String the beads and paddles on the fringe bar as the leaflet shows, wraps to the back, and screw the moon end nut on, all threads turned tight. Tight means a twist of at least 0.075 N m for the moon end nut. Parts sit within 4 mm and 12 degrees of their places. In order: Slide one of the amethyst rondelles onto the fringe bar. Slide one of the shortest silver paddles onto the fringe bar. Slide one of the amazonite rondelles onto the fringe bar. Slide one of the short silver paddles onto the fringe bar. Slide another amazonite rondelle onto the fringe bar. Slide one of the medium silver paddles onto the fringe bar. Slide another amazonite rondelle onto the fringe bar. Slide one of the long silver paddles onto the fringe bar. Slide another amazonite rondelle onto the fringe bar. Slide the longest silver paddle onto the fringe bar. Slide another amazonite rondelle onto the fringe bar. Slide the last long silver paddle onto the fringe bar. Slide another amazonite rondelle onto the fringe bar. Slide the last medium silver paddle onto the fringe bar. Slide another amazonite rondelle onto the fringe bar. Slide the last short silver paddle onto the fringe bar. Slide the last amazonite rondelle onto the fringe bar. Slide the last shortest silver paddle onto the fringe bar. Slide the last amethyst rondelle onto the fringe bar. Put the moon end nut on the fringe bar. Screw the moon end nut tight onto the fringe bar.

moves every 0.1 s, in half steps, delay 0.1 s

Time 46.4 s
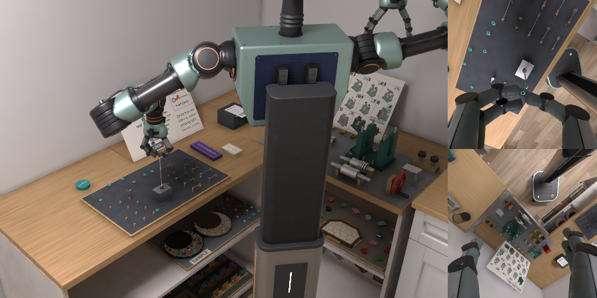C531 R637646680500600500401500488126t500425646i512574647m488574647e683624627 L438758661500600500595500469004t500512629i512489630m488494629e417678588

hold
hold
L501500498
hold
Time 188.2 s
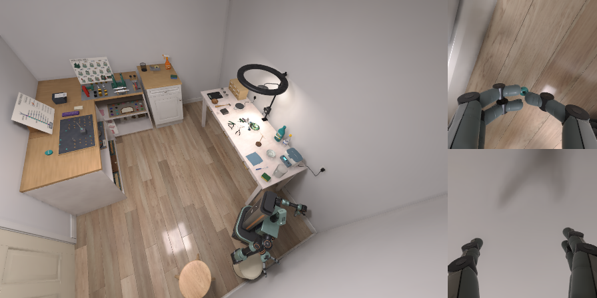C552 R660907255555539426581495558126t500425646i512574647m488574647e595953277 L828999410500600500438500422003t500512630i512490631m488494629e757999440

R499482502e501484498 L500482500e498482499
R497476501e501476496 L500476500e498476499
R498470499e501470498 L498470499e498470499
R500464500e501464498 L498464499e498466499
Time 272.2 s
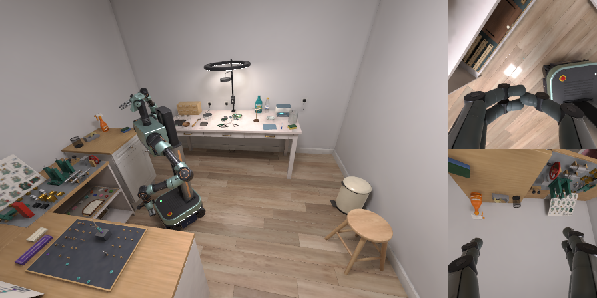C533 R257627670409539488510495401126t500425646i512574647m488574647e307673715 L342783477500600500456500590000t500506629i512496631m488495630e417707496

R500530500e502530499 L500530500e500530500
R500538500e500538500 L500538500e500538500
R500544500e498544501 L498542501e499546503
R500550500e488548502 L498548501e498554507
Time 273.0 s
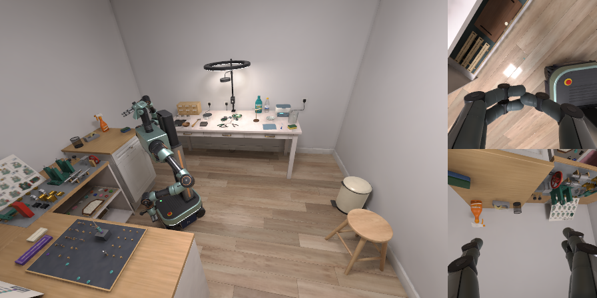C533 R256645670409539488510495401126t500425646i512574647m488574647e304690716 L342801476500600500456500590000t500506629i512496631m488495630e416725498

R500544500e500544500 L500544500e501546502
R500544500e502544499 L500544500e500546500
R500544500e502544499 L500542500e500544500
R500540500e502542499 L500540500e500542500
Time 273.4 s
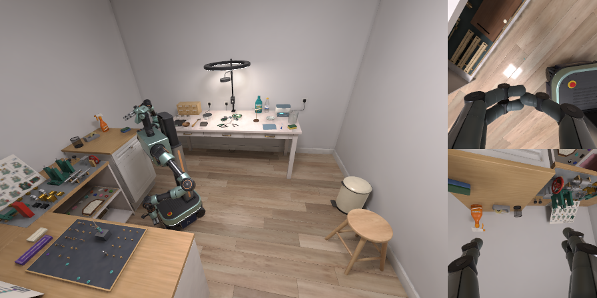C533 R256655670409539488510495401126t500425646i512574647m488574647e304699716 L342810476500600500456500590000t500506629i512496631m488495630e416734498

R500538500e502540499 L500538500e499540498
R500538500e502540499 L500538500e499538498
R500540500e500540500 L500538500e500540500
R498540501e498540501 L500540500e500542500
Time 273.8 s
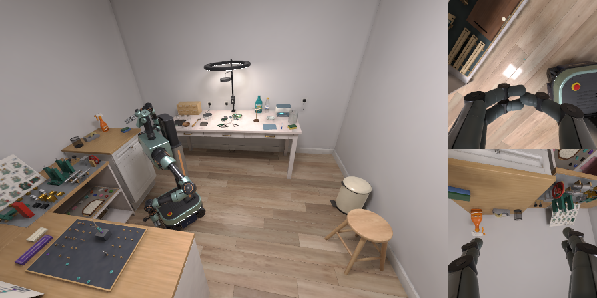C533 R257663670409539488510495401126t500425646i512574647m488574647e304708716 L342819476500600500456500590000t500506629i512496631m488495630e416743498

R498540501e502540499 L498540501e499540498
R500542500e502544499 L498544501e500544500
R500542500e502544499 L500542500e500544500
R500542500e500542500 L500542500e500542500
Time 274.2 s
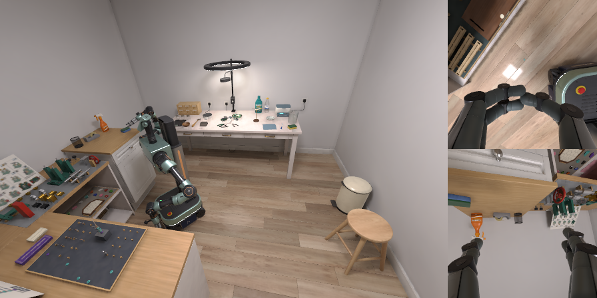C533 R256671670409539488510495401126t500425646i512574647m488574647e304716716 L342826476500600500456500590000t500506629i512496631m488495630e416752498

R498544501e496544501 L500544500e501544502
R500542500e500544500 L500542500e500542500
R500542500e502542499 L500540500e499542498
R500542500e500542500 L500542500e500544500
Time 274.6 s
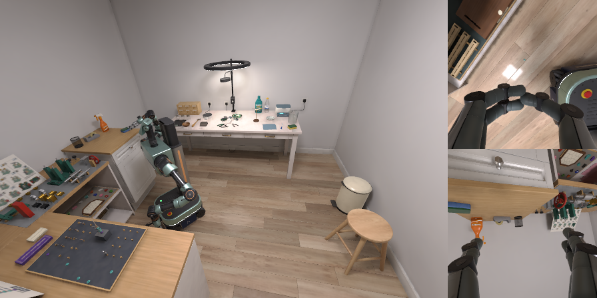C533 R256681670409539488510495401126t500425646i512574647m488574647e304725716 L342837476500600500456500590000t500506629i512496631m488495630e416761498

R500542500e500542500 L500542500e500544500
R500542500e498542501 L500542500e500544500
R500540500e502540499 L500540500e499540498
R498540501e500540500 L500540500e500540500
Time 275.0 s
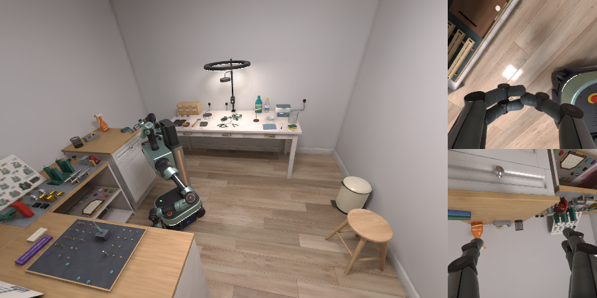C533 R257690670409539488510495401126t500425646i512574647m488574647e304734716 L342845476500600500456500590000t500506629i512496631m488495630e416770498

R498542501e502542499 L500540500e499542498
R500544500e500544500 L500542500e500544500
R500542500e504544499 L500542500e500542500
R500540500e504542499 L500540500e499540498
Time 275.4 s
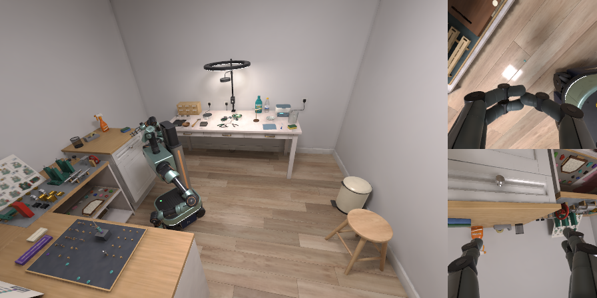C533 R256699670409539488510495401126t500425646i512574647m488574647e304743716 L342854476500600500456500590000t500506629i512496631m488495630e416778498

R500542500e500542500 L500542500e500542500
R500542500e500542500 L500542500e500544500
R500540500e500542500 L500540500e500542500
R500538500e500540500 L500538500e500540500
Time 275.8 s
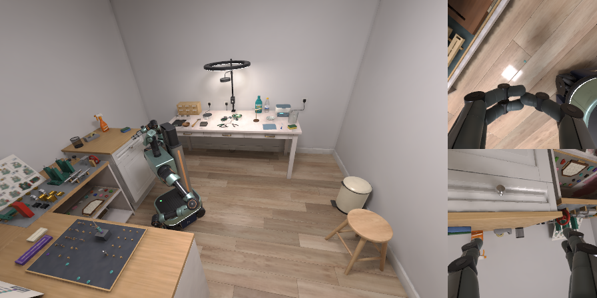C533 R257707670409539488510495401126t500425646i512574647m488574647e304752716 L342862476500600500456500590000t500506629i512496631m488495630e416787498

R498536501e504536499 L500536500e501536497
R498530501e518534498 L500530500e502526489
R500524500e520526497 L500522500e502518487
R500516500e512518498 L500516500e502514493
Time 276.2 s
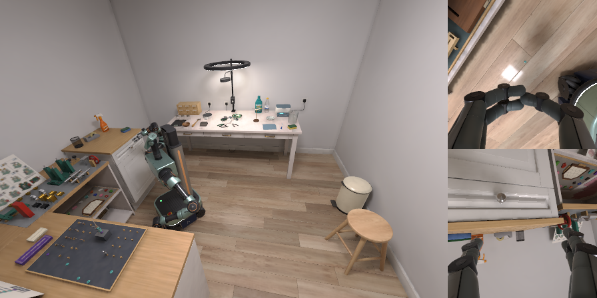C533 R256715670409539488510495401126t500425646i512574647m488574647e306760715 L342870476500600500456500590000t500506629i512496631m488495630e417794496

R500508500 L500508500
hold
hold
hold
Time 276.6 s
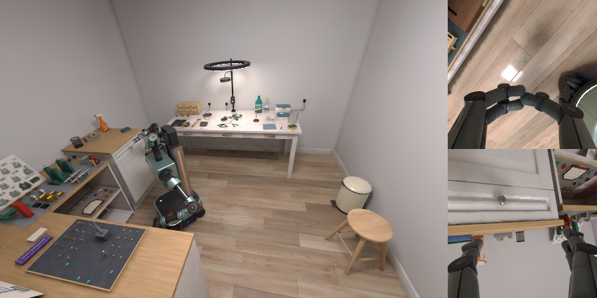C533 R257716670409539488510495401126t500425646i512574647m488574647e308762715 L342872476500600500456500590000t500506629i512496631m488495630e417796495

L498522501
L498546501t500503500i500497500m500497500
L496574501500498500500t500508500i500491500m500491500
L494594502t500512501i500489500m500488500
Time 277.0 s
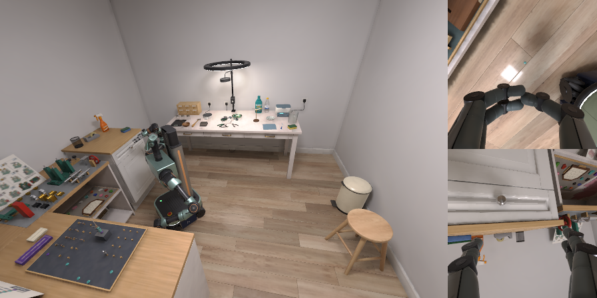C533 R257716670409539488510495401126t500425646i512574647m488574647e307762715 L341876477500600500456500590000t500506629i512496631m488495630e416803501

L493606505i500489500
L493608505
L493606505500498500500
L494606506i500499500
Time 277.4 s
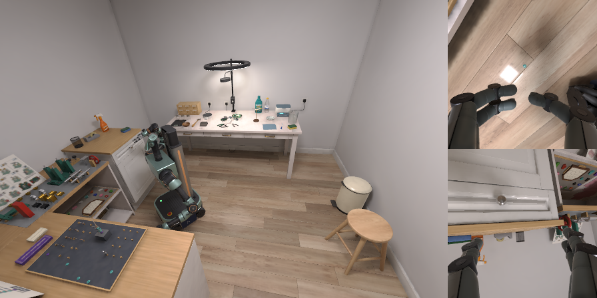C533 R257716670409539488510495401126t500425646i512574647m488574647e307762715 L340897477500600500455500589017t500518630i512484630m488484630e406821517

L493608505
L493604505
L495602504498498501500
L497596503
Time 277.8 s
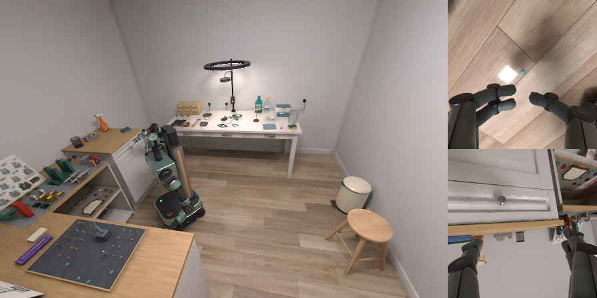C533 R256716670409539488510495401126t500425646i512574647m488574647e307762715 L339923478500600501454499589018t500518630i512483630m488483630e393830526

L496588501
L498582501
L500562500
L500542500
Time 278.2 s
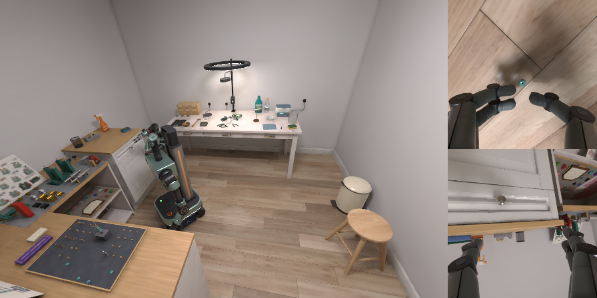C533 R256716670409539488510495401126t500425646i512574647m488574647e307762715 L338941479500600501454500589018t500518630i512483630m488483630e381834526

L500524500
L502510499
hold
L500500500
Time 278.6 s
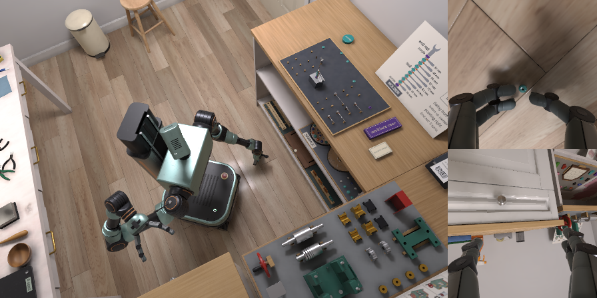C565 R387799287564539434573495568126t500425646i512574647m488574647e320845300 L491999467500600500457500410018t500518630i512483630m488483630e432917469

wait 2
L500506500
L500514500499500498500
L500516500
L500512500498500499500
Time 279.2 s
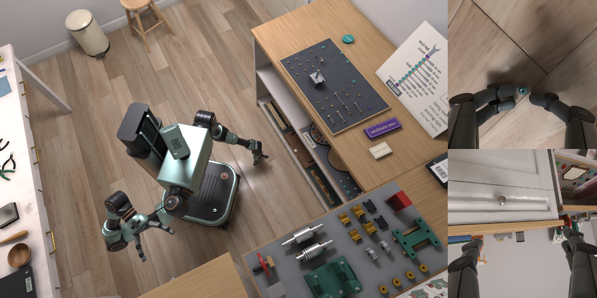C565 R387799287564539434573495568126t500425646i512574647m488574647e320845300 L491999467501600499457500410018t500518630i512483630m488483630e433917469

L500506500
hold
L500502500
Lt500495500i500504500m500504501
Li500505500
Lt500495500m500505500
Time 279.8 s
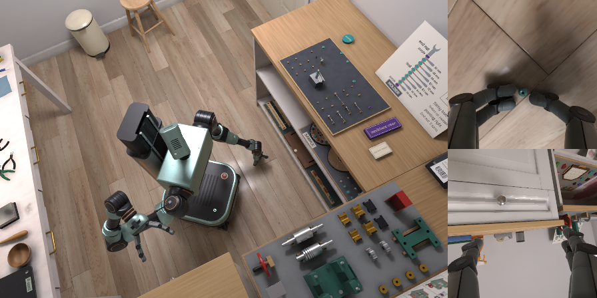C565 R387799287564539434573495568126t500425646i512574647m488574647e320845300 L491999467501600499457499410017t500518629i512484630m488484630e434917468

Lt500496500i500505500m500505500
Li500505500m500505500
Lt500499500i500500501m500505500
Lt500502500i500499500m500505500
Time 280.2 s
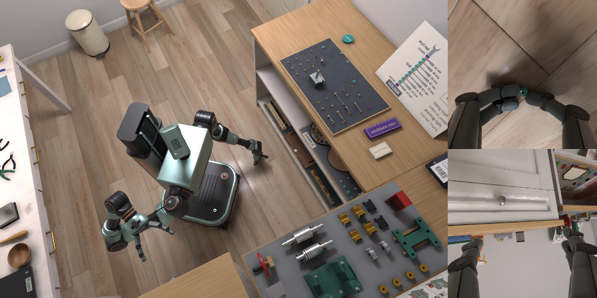C565 R387799287564539434573495568126t500425646i512574647m488574647e320845300 L491999467501600499457499410007t500513630i512489631m488489630e434917468

Lm500505500
Lm500505500
Lt500498499i500502500m500499500
Lm500498500
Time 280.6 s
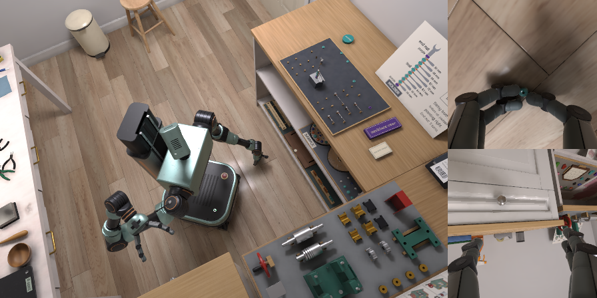C565 R387799287564539434573495568126t500425646i512574647m488574647e320845300 L491999467501600499457499410006t500514629i512488630m488493630e434917468

Lm500498500
hold
Lm500501500
hold
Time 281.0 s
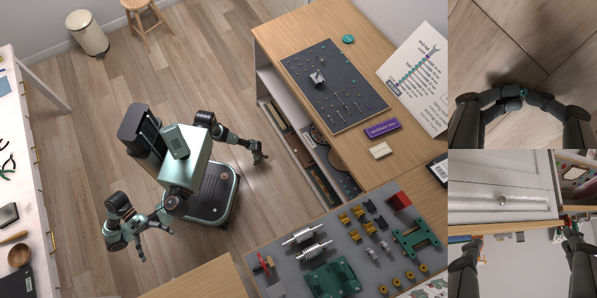C565 R387799287564539434573495568126t500425646i512574647m488574647e320845300 L491999467501600499457499410005t500513629i512489630m488493630e434917468

Lm500499500
L498494499
L498486499
L500482500
L500482500
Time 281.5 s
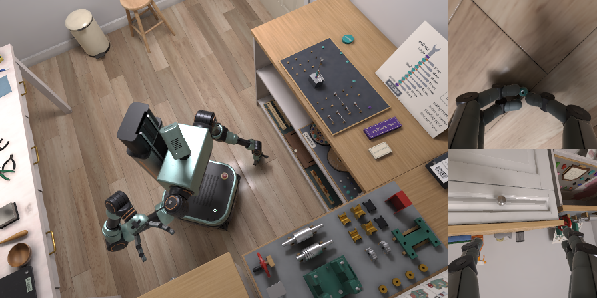C565 R387799287564539434573495568126t500425646i512574647m488574647e320845300 L491999467501600499457499410005t500513629i512489631m488492630e433917469

hold
hold
hold
L500480500
L500460500
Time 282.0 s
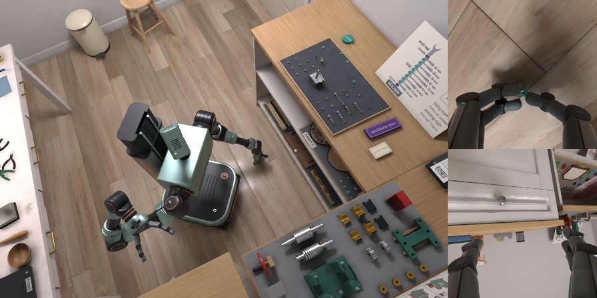C565 R387799287564539434573495568126t500425646i512574647m488574647e320845300 L491999467501600499457499410005t500513629i512489631m488492630e431917470

L500446500
L502440499500502500500
L504434499500506500500
L506428500500510500500t500498500i500503498m500501500
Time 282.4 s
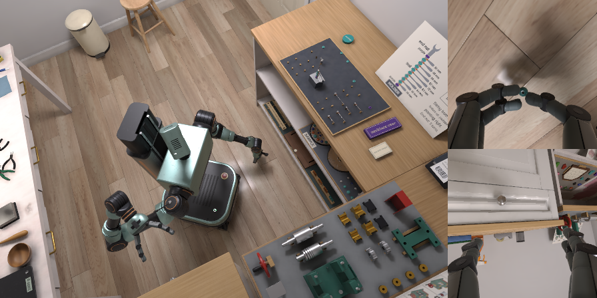C565 R387799287564539434573495568126t500425646i512574647m488574647e320845300 L491999466501600499457499410005t500513629i512489631m488492630e425916475

L509426498499516502500
L511426497499522502500
L516430496500526500500
L518434495500528500500
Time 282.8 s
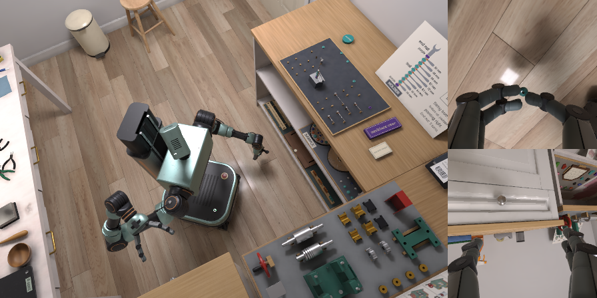C565 R387799287564539434573495568126t500425646i512574647m488574647e320845300 L493999466501600499447500415005t500513630i512489630m488493630e421913482

L518438495499530502500
L518442495499530502500
L518442495500532500500
L518442495502530501500
